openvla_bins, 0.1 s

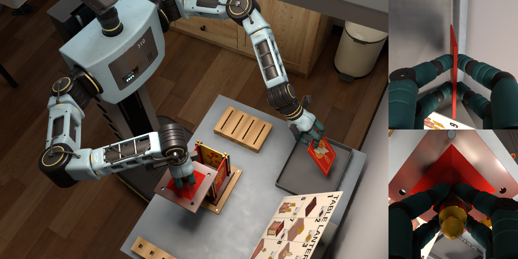R -30 137 1142, 10 49 86, -26 -82 50, 4, tips 20 -10 130, 19 10 131, -19 11 130, -19 -12 131. L 395 35 1265, 61 63 48, 61 1 -79, 0, tips 19 8 131, 19 -6 130, -19 -6 130, -19 7 130. Base. Camera 1317, -11 -49 -86

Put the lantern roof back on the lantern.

136 116 135 128 128 128 0 128 128 128 128 128 128 128 128 128 128 128 128 128 128 128 128 128 128 0 128 128 128 128 128 128 128 128 128 128 128 128 128 128 128
